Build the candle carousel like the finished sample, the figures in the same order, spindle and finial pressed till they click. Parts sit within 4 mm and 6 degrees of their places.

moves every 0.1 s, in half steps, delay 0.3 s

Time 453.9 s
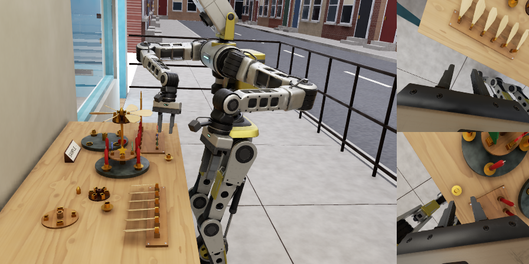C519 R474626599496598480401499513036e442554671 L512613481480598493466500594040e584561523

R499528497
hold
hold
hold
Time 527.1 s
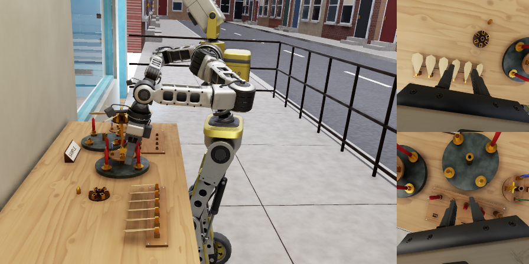C519 R437624643467592478443500582030e455563725 L453613500479598498494501600040e536562516

hold
hold
hold
hold
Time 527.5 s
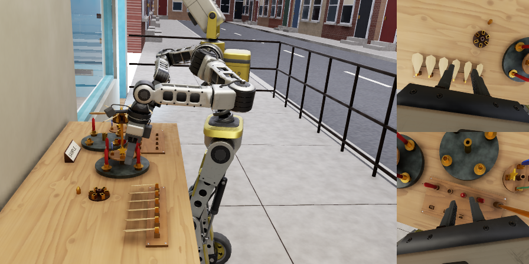C519 R443627647466591477443500582030e459566731 L453613500479598498494501600040e536562516

R493520496
R486542491
R483554488
R481552487e498522482
R484540490e496514486
R491526495
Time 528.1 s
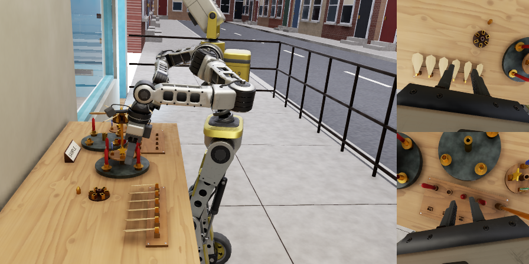C519 R442630647466591477443500582030e459569730 L454613500479598498494501600040e536562516

R497512497
R498504499500502500478
R500500500
hold
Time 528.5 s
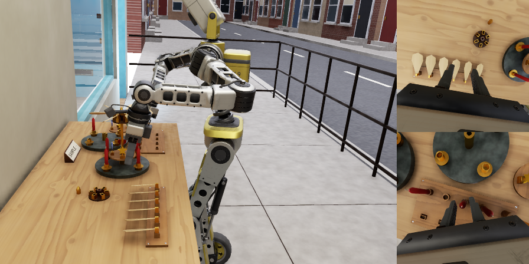C519 R438640644466591477443500582030e459573727 L454613500479598498494501600040e536563516

hold
R500496500
R500476500500500500496
R498454499
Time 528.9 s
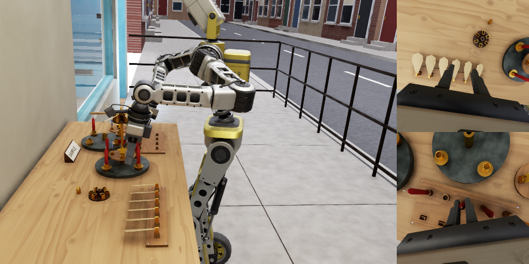C519 R438641644466591478444500583012e459573727 L453613500479598498494501600040e536563516

R487434494
R473428487
R440450467e475462468
R410482448
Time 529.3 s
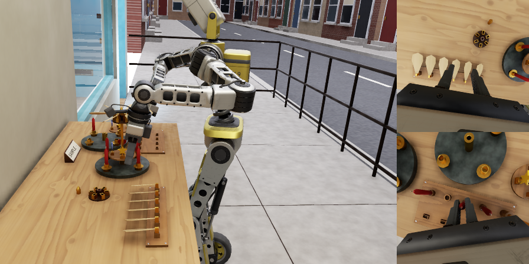C519 R438636644466591477444500583012e458571727 L453613500479598498494501600040e536563516

R394500440
R392502440
R389502441
R391504442
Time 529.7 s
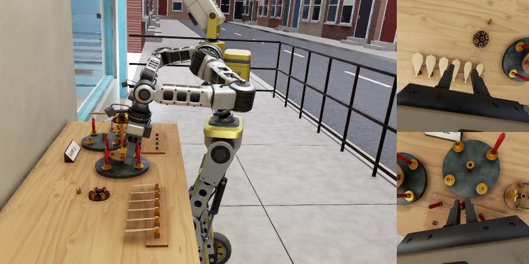C519 R426625637467592478444500583012e453564720 L454613500479598498494501600040e536562516

R397504444
R405504449
R432514464
R461526478
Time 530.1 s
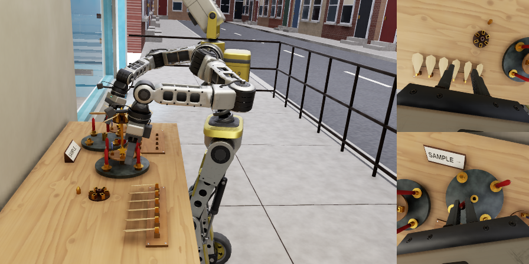C519 R405626626467592478444500583012e449564702 L453613500479598498494501600040e536562516

R482522492
hold
hold
hold
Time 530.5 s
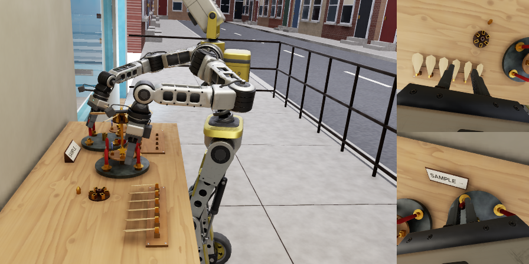C519 R387629616467592477444500583012e449566685 L453613500479598498494501600040e536562516

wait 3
R500502500
R499506497498500499500
R499510497
R501510498
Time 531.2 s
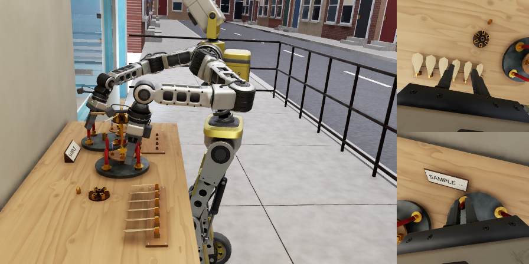C519 R387630616466591478444500583012e450567684 L453613500479598498494501600040e536562516

R500510500
R500510500
R500510500
R500512500
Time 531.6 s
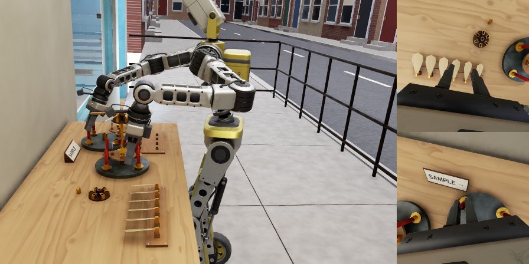C519 R387632616466591477444501583012e450568683 L453613500479598498494501600040e536562516

R500514500
R500514500
R500516500
R500516500
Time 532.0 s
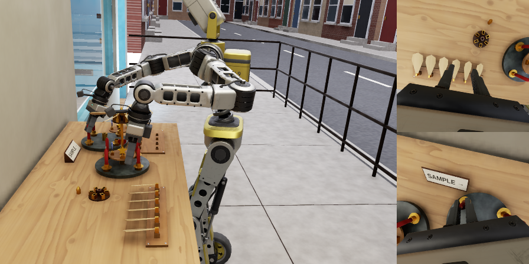C519 R387633616466591477444500583012e450569683 L454613500479598498494501600040e536562516

R500514500
hold
hold
R498506499
